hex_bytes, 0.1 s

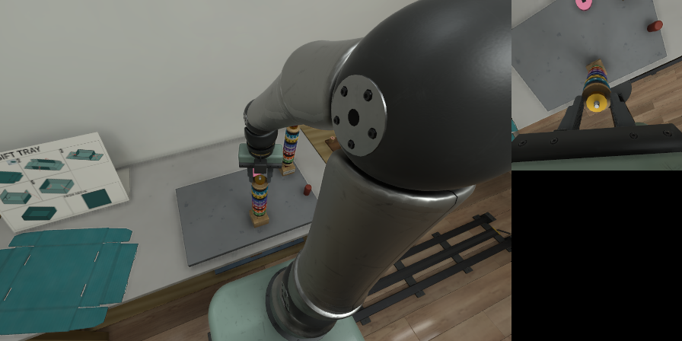R 13 521 379, 0 100 0, 100 0 -3, 41. Base. Head -19 52. Camera 818, 0 79 61, 100 0 0

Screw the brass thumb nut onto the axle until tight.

800800800800800800D5F800800800800800
